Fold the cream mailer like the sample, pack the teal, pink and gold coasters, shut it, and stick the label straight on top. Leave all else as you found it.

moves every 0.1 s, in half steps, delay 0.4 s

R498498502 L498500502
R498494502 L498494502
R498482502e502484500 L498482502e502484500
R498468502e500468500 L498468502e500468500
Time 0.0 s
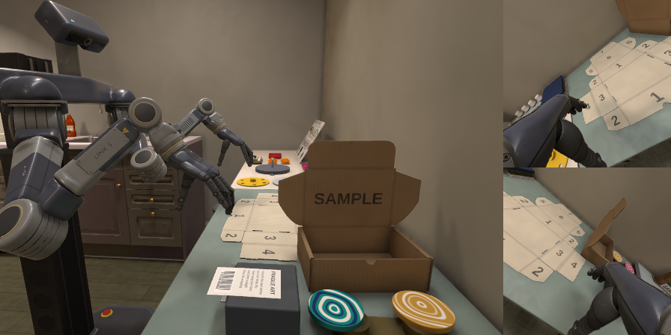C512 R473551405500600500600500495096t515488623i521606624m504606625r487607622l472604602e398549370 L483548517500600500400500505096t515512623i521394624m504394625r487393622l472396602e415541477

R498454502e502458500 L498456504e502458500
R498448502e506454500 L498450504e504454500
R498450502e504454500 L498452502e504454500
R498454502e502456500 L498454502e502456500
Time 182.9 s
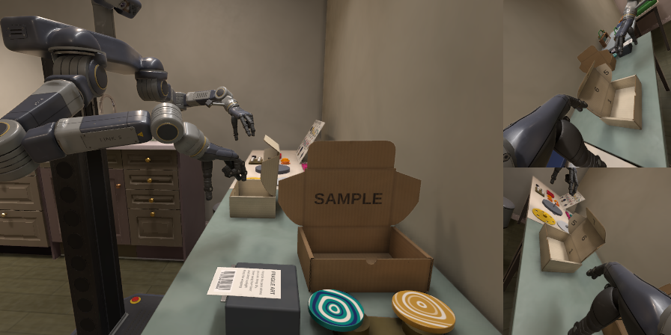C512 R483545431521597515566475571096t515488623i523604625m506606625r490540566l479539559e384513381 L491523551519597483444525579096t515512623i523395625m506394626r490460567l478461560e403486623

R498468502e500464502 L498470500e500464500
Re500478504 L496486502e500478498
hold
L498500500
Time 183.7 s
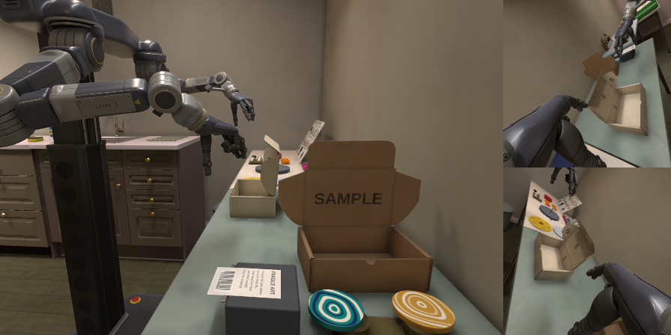C512 R483530431521597514566475571096t515488623i523604625m506606625r490540566l479539559e383498381 L490509551519597483444525579096t515512623i523395625m506394626r490460566l478461560e403471623

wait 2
B503497500
B510490501
L500498498 B519480503
B527471504
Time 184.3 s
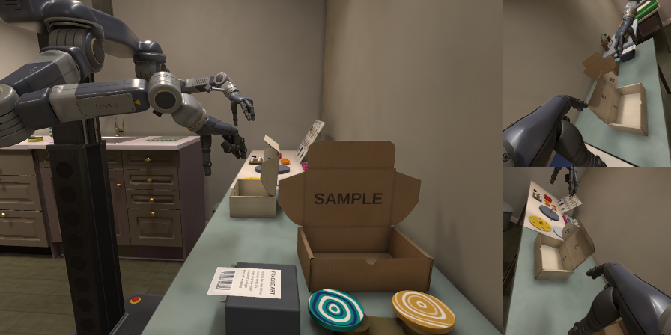C512 R483530431521597515566475571096t515488623i523604625m506606625r490540566l479539559e383498381 L491509551519597483444525579096t515512623i523395625m506394626r490460566l478461560e403471623

B533464504
B539459505
R500500496 B542455505
B543454506
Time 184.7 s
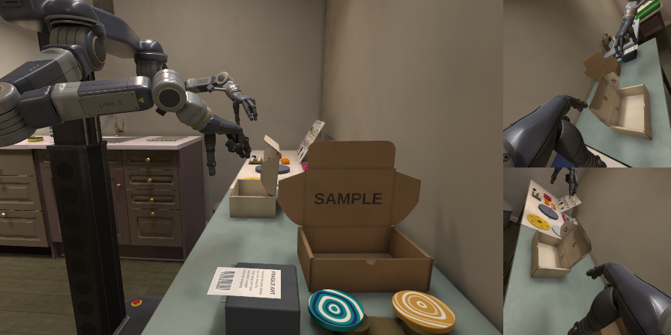C512 R489530425521597514566475571096t515488623i523604625m506606625r490540566l479539559e391498373 L496509545520596482443526578096t515512623i523395625m506394626r490460566l478461560e409471615

B542455506
B540458505
B536462504
B530468504
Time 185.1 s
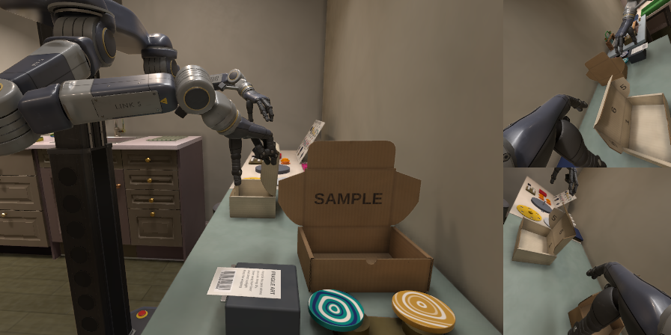C512 R504530407521597515565475572096t515488623i523604625m506606625r490540566l479539559e404498358 L510509527520597483442525578096t515512623i523395625m506394626r490460566l478461560e419471600

B523476503
B514485502
B506494501
hold
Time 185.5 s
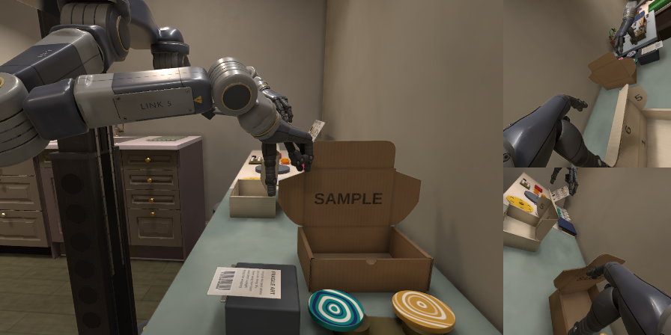C512 R521531389520597515564475573096t515488623i523604625m506606625r490540566l479539559e421498338 L525509509520597484441525577096t515512623i523395625m506394626r490460566l478461560e433471581

hold
hold
hold
hold
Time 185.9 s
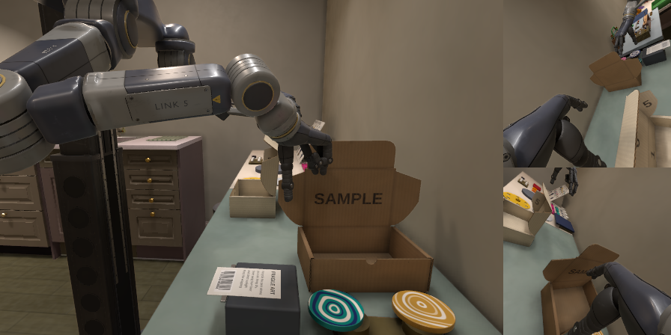C512 R526530384520597516563475573096t515488623i523604625m506606625r490540566l479539559e428498330 L529509504520597484441525577096t515512623i523395625m506394626r490460566l478461560e438471573

hold
hold
hold
hold
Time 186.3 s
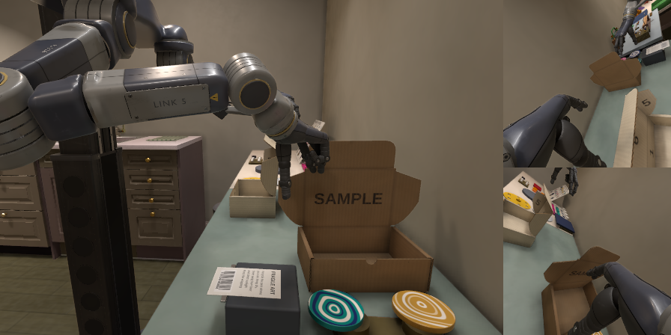C512 R526530385520597515563475573096t515488623i523604625m506606625r490540566l479539559e429498331 L529509505520597484441525577096t515512623i523395625m506394626r490460566l478461560e438471573

hold
hold
hold
hold
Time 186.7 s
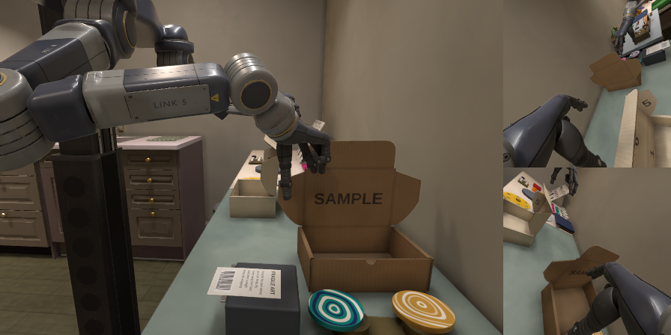C512 R526530384520597515563475573096t515488623i523604625m506606625r490540566l479539559e429498330 L529509505520597484441525577096t515512623i523395625m506394626r490460566l478461560e438471573

hold
hold
hold
hold
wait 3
